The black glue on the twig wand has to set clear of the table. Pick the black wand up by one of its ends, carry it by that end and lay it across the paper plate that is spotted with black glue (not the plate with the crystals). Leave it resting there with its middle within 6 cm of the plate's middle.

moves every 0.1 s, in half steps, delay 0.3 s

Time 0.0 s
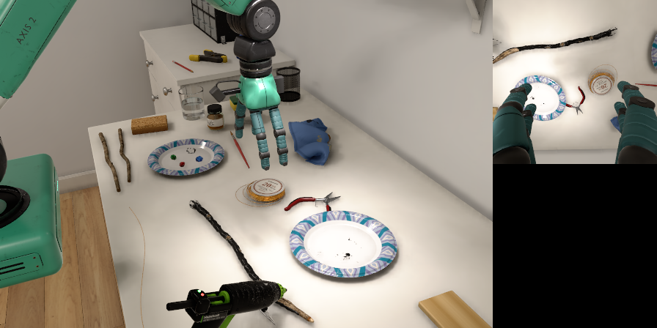C529 R501610467500600500465500594126t518426647i518574647m482574647r482426647e449501437

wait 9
R498502501500502500500t500501500i500499500m500499500r500501500
R490508502500512500500t500512500i500488500m500488500r500512500
R479516505500524500500
R469524507500534503500t500510499i500490499m500490499r500510499
R467526508500538503500t500506499i500490499m500490499r500510499
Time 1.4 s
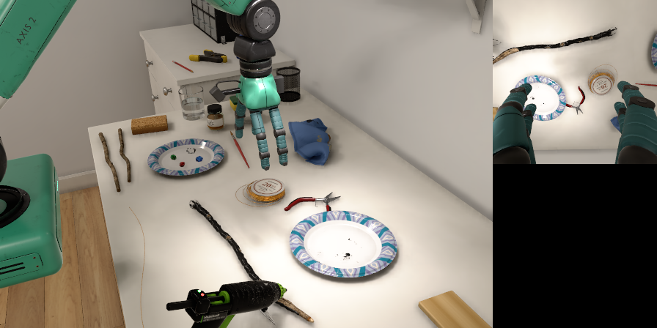C529 R501611467500600500467500594126t518427647i518572647m482572647r482428647e449501437

R465528510500540503500t500506500i500489500m500489500r500511500
R465526510500540500500t500506500i500488500m500488500r500512500
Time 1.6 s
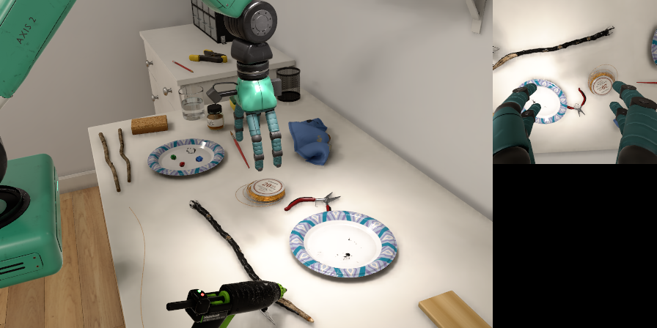C529 R498613468500600500476500597109t518437647i518562647m482562647r482438647e449501438

R465526510500538500500t500506500i500488498m500488498r500512498
R467528508501538502500t500507500i500488494m500488494r500512494
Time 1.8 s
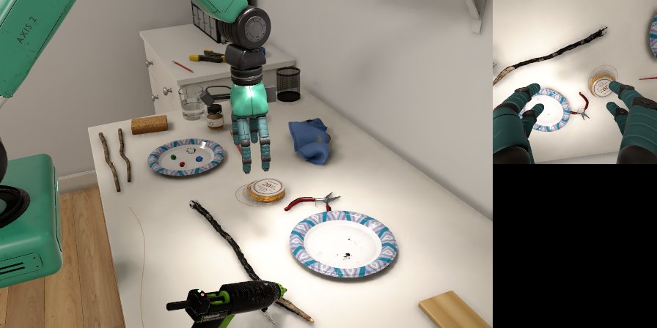C529 R495616469499600500490500600099t518441646i518557646m482557646r482443646e448502439

R466528507501540502500t500508500i500487487m500487487r500513487
R466528507501540502500t500509498i500488486m500488486r500512486
